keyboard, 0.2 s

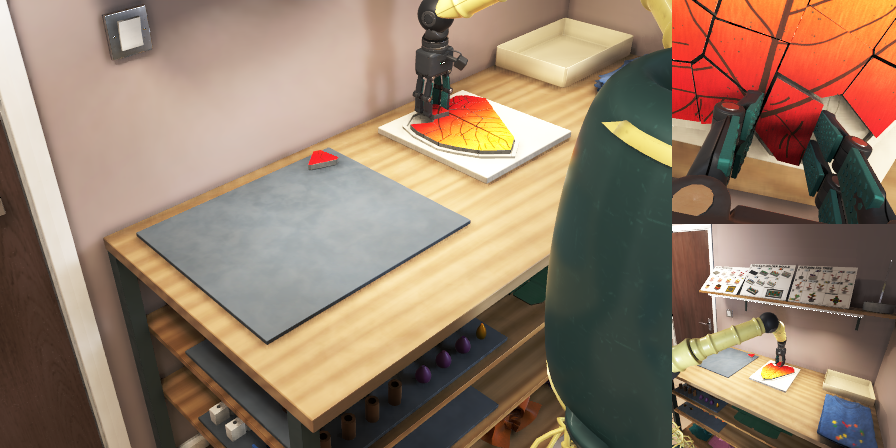R 217 799 1708, 0 100 2, -77 1 -64, 48. Base. Camera 855, -2 56 83, 100 3 0

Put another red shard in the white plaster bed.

> d1 f4 s1 i1 l1 x9
